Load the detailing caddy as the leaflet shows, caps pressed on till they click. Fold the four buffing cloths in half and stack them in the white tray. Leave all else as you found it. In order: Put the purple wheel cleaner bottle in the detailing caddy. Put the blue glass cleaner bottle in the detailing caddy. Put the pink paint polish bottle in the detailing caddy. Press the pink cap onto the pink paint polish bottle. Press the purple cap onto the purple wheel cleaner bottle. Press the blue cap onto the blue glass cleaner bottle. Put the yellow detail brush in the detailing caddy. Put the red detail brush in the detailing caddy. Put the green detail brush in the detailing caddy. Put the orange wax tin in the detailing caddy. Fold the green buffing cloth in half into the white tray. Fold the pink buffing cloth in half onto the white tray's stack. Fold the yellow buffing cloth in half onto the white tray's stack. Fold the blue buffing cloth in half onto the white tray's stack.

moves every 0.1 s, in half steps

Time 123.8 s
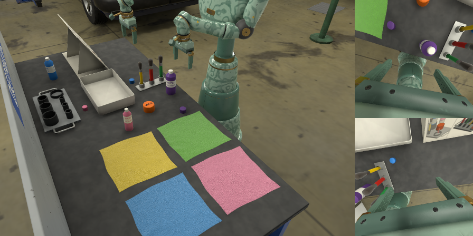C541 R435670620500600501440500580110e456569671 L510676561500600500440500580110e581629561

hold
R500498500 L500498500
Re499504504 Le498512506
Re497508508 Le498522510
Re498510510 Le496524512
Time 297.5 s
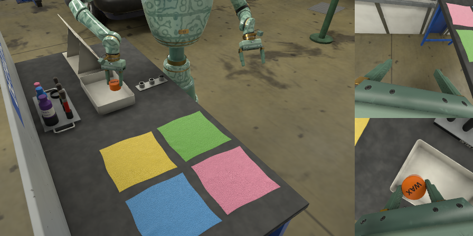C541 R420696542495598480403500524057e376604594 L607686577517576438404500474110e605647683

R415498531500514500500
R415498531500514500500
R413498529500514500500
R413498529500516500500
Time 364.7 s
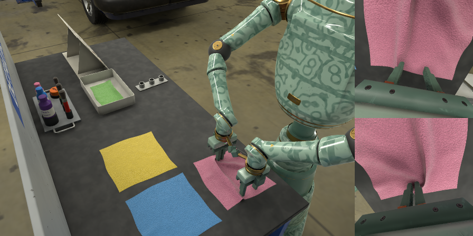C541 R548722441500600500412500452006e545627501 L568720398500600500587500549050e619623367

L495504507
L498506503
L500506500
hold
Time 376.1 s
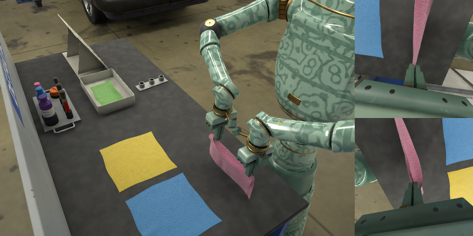C541 R542691439497600499412497453002e535609507 L564692396498600499588502547003e619607359

R457452485499498504500 L461450482497498505500
R451460480497498505500 L453456479497498505500
R446466479497500505500 L449464479499500504500
R443470480498500506500 L443470477498500506500
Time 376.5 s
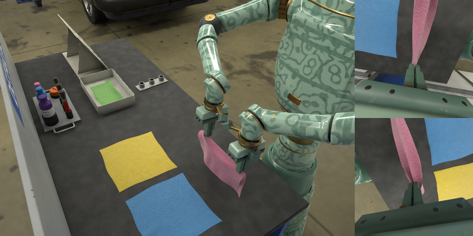C541 R530682434494600497412493452002e534604506 L552682391494600498588506548003e616602360

R443476477498500506500 L444476475497500505500
R441480476498500506500 L441478476497500505500e474488523
R441482476497500505500 L440482475497500505500
R441486476497500505500 L440486475497498505500
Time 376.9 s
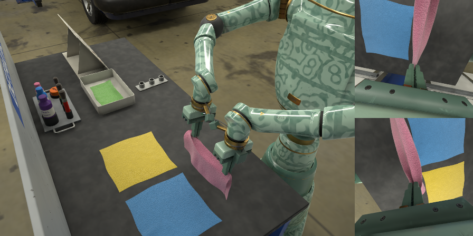C541 R518677429491599495413490452002e535603501 L539677386491599495587510548003e610600365

R441490476498498506500 L441490476
R447494478 L446494479498500503500
R455496481499500504500 L454496482498500503500
R466498486498500503500 L464498485498500503500
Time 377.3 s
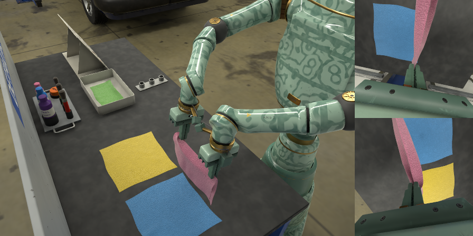C541 R507676424489599494413487452002e538604494 L528676381490599494587512548003e604602373

R477498491498500503500 L475498490498500503500
R489498495
R497500498 L497500500
L500500500
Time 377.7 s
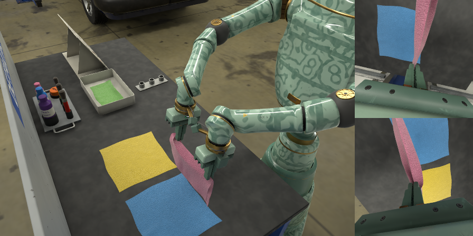C541 R504676423488599494414486452002e539604491 L526676380489599493587513548003e602603377

hold
hold
hold
hold
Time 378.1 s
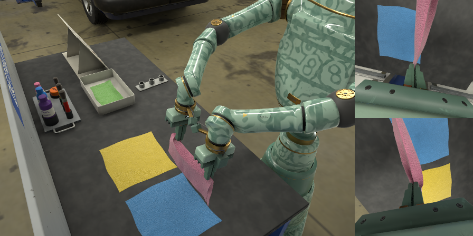C541 R504676423488599494414486452002e539604491 L526676380488599493587513548003e602603377

hold
hold
hold
hold
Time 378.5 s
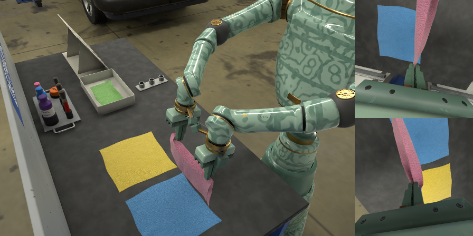C541 R504676423488599494414486452002e539604491 L526676380488599493587513548003e602603377

hold
hold
hold
hold
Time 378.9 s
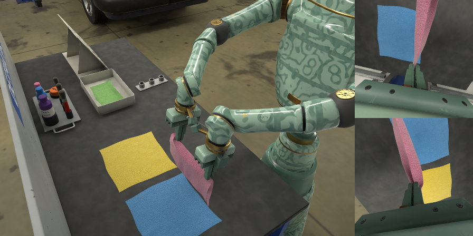C541 R504676423488599494414486452002e539604491 L526676380488599493587513548003e602603377

hold
hold
hold
B500499500
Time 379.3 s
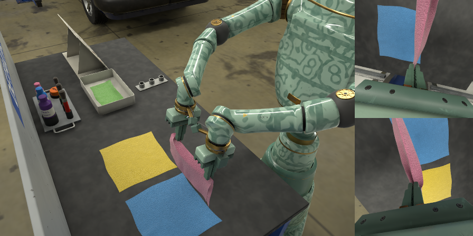C541 R504676423488599494414486452002e539604491 L526676380488599493587513548003e602603377

B501495500
B502489500
B503484501
B503479501
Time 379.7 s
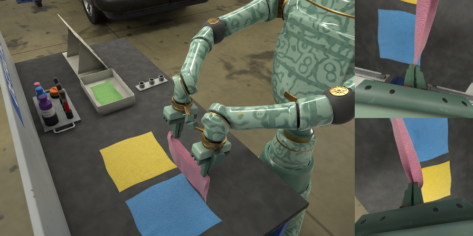C541 R501676427488599494414486452002e536604495 L523676384488599493587513548003e599603380

B504473501
B505468501
B506464502
B506460502
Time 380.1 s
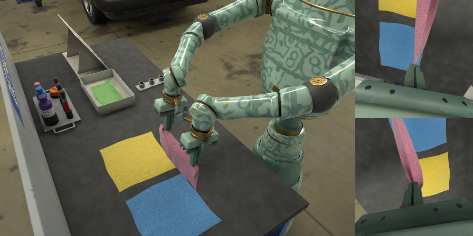C541 R492676438488599494414486451002e528604505 L514676395488599493586513549003e591603390

B507455502
B508451501
B509447502
B509444502
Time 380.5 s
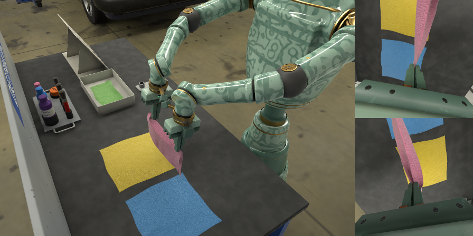C541 R478676455488599494414486451002e514604521 L501676412488599493586513549003e579603407

B509441502
B510439502
B511437503
B511435503
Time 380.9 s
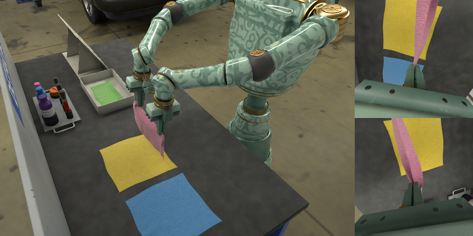C541 R464676473488599493414486450002e497604541 L486676430488599493586513550003e562603428

B510434502
B511432502
B511432503
B511431503
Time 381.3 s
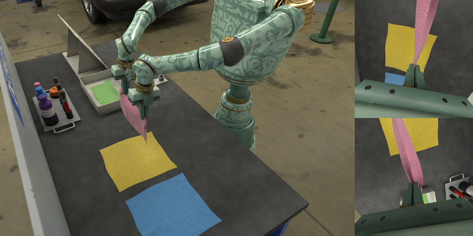C541 R443676497488599493415486449002e478604564 L466676455489599493585513550003e544603450

B511431503
B511433502
B511434502
B510435502
